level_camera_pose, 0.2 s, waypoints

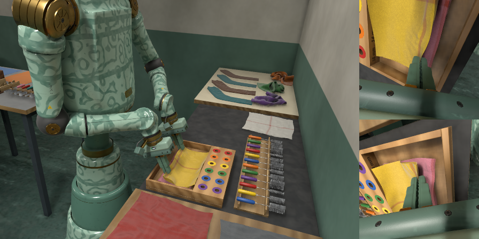R -20 598 814, 38 92 -12, -87 40 28, 2. L 35 601 985, 38 91 -12, -87 40 29, 2. Base. Camera 646, 2 43 90, 100 -5 0
R495650454538592488413540528002 L509650496538591488413540529002 B500500500

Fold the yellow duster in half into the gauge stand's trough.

R494651454540591488413541528001 L507651497539591487414541529001
